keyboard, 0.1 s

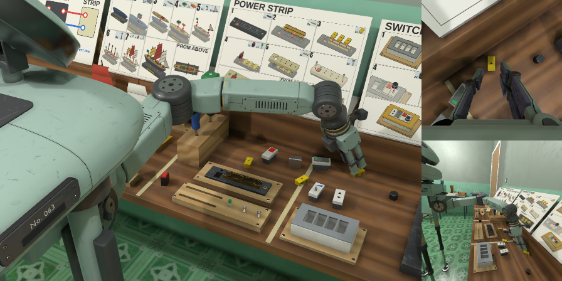R 369 740 1019, 42 88 22, 46 0 -89, 34. Base. Camera 795, -1 55 84, 100 1 0

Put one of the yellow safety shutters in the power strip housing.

> d3 f7 w2
